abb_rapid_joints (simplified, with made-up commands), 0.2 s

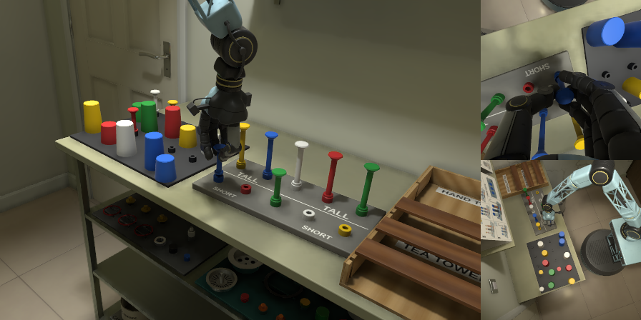R joints 45 42 21 107 -9 35 -99, 633 -276 107, 5 14 -99, 22 96 15, 8, tips 0 -13 174, 30 5 175, 0 19 178, -30 7 175. Torso joints 610. Camera -3 -940 540, 66 61 -44, 70 -71 6
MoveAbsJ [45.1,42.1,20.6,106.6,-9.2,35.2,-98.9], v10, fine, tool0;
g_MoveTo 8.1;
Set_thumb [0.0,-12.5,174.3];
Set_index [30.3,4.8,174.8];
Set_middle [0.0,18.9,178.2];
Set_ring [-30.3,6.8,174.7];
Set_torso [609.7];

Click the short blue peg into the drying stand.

MoveAbsJ [45.1,43.0,20.5,106.6,-9.3,34.5,-99.0], v40, fine, tool0;
g_MoveTo 0.0;
Set_thumb [0.0,-1.4,169.4];
Set_middle [0.0,0.9,172.0];
Set_ring [-30.3,5.0,174.1];
